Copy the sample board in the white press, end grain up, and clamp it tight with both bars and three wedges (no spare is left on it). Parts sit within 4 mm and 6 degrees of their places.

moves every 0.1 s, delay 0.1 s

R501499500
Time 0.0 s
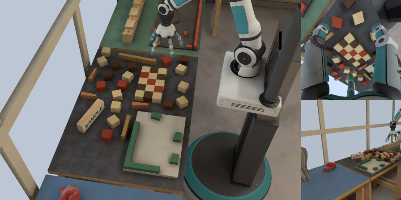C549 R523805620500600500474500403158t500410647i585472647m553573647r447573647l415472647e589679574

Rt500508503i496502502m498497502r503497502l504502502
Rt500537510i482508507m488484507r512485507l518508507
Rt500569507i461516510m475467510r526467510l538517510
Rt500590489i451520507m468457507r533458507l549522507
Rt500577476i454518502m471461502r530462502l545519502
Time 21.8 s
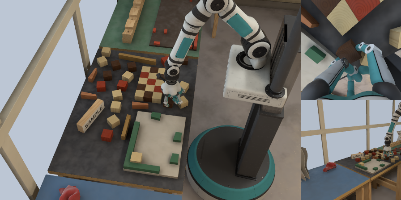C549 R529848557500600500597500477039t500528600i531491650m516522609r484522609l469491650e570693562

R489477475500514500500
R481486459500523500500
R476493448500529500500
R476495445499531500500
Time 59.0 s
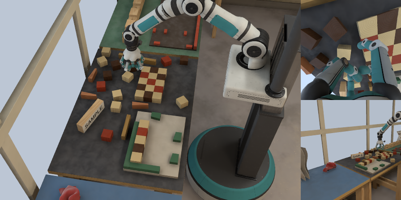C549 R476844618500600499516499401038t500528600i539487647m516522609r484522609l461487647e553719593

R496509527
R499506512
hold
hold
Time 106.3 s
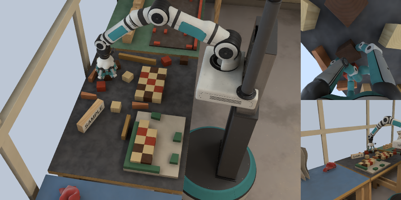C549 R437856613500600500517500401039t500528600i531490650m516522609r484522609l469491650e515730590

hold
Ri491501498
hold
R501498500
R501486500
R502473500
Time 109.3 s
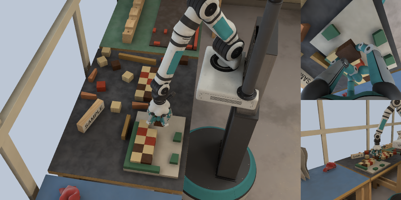C549 R512838514499600500483500401038t500528600i531491651m516522609r484522609l469491650e554686539

hold
R501499501499500499500
hold
hold
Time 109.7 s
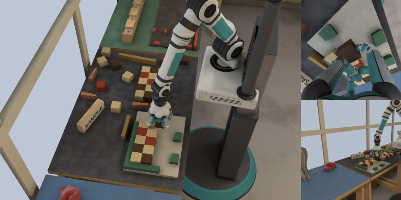C549 R513839513500600500483500402039t500528600i531491651m516522609r484522609l469491650e553686539

hold
hold
R500508500
R500517500
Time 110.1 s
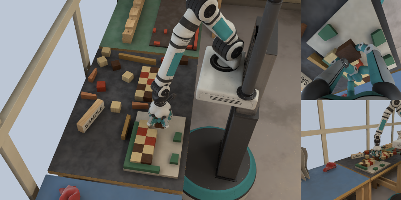C549 R513840513500600500483500402038t500528600i531491651m516522609r484522609l469491650e553686539

R500520499
R500517499
R501513499
R501510499
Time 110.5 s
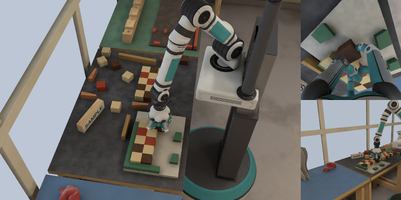C549 R513848512501600500483500402039t500528600i531491651m516522609r484522609l469491650e547691535

R501505500
hold
hold
Ri505498500l492498500
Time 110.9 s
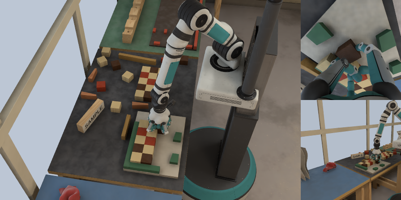C549 R513851512500600500483500402038t500528600i531491651m516522609r484522609l469491650e545693533

Ri508497500l493498500
hold
Ri506498499l495498499
hold
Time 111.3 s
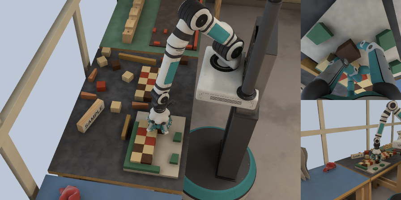C549 R513850512500600500483500402039t500528600i537489651m516522609r484522609l463489650e545693533

R501500500i503499498l497499498
Ri501499498l499499498
Rl501500498
Ri499500498
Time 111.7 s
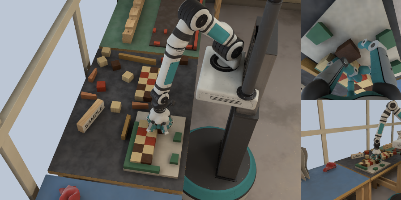C549 R513851512500600500483500402039t500528600i540487649m516522609r484522609l460488648e545694533

hold
hold
R501498501501500503500
R501497501501500506500
R501497501501500507500
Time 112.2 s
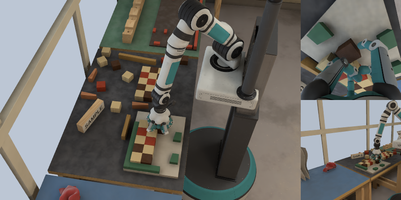C549 R513850512497600501483500402039t500528600i539487647m516522609r484522609l462488647e546693533

R501497500501500507500
R501498500501500507500
R501498500501500507500
R501497501501500507500
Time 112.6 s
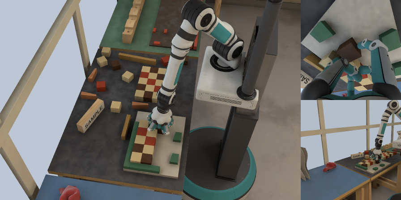C549 R513850511487599502483500401039t500528600i539487647m516522609r484522609l462488647e549692532

R501497501501500507500
R497498500501500507500
R489498501501500505500
R483498502501500503500
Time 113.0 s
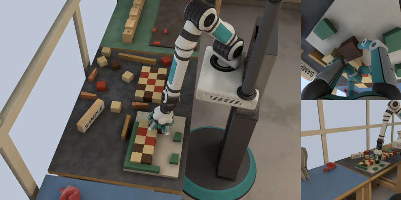C549 R511849511478597504483500401039t500528600i539487647m516522609r484522609l462488647e551691530

R481499504
R484499503
R492499502
hold
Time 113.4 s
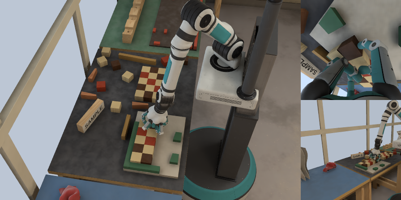C549 R504849513476597505483500401039t500528600i539487647m516522609r484522609l462488647e548692531

Ri499500500
Ri498500499
R501496501i497500499
R503490501499500498500
